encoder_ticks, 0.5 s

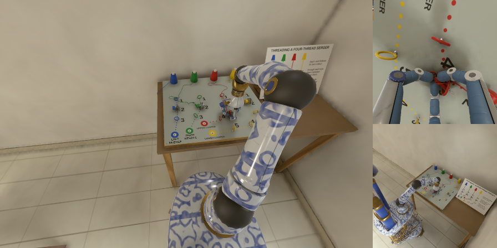R joints 38 34 25 90 -16 67 -1, 499 -167 786, -13 2 -99, 98 -12 -13, 11, tips 0 -13 132, 12 7 132, -12 6 132. Torso joints 348. Base. Head -6 51. Camera 15 142 1366, 62 -7 -78, -11 -99 0
2480,2435,2337,3072,1865,2813,2036,11,0,-13,132,12,7,132,-12,6,132,348,0,0,2048,1974,2633

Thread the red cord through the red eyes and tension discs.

2480,2435,2337,3072,1865,2813,2036,7,0,-11,131,10,5,131,-10,6,131,348,0,0,2048,1975,2633
